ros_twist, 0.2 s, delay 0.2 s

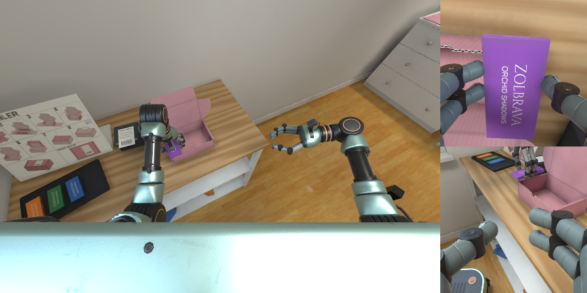R 449 -206 246, 0 96 -29, 100 0 0, 28, tips 0 -23 145, 12 22 146, -12 22 147. L 488 213 127, 6 1 -100, -45 89 -2, 50, tips 0 34 145, 12 -33 147, -12 -33 147. Base. Head 0 60. Camera 118 0 770, 50 0 -86, 0 -100 0

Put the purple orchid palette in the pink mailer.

right_twist: {linear: {x: 0.000, y: 0.000, z: 0.000}, angular: {x: 0.00, y: 0.00, z: 0.00}}
right_gripper: {position: 0.028}
right_thumb: {thumb_x: 0.000, thumb_y: 0.000, thumb_z: 0.000}
right_index: {index_x: 0.000, index_y: 0.000, index_z: 0.000}
right_middle: {middle_x: 0.000, middle_y: 0.000, middle_z: 0.000}
left_twist: {linear: {x: 0.095, y: -0.043, z: -0.157}, angular: {x: -0.04, y: 0.09, z: -0.02}}
left_gripper: {position: 0.035}
left_thumb: {thumb_x: 0.000, thumb_y: 0.000, thumb_z: 0.000}
left_index: {index_x: 0.000, index_y: 0.000, index_z: 0.000}
left_middle: {middle_x: 0.000, middle_y: 0.000, middle_z: 0.000}
cmd_vel: {linear: {x: 0.000, y: 0.000}, angular: {z: 0.00}}
head: {pan: 0.00, tilt: 0.00}
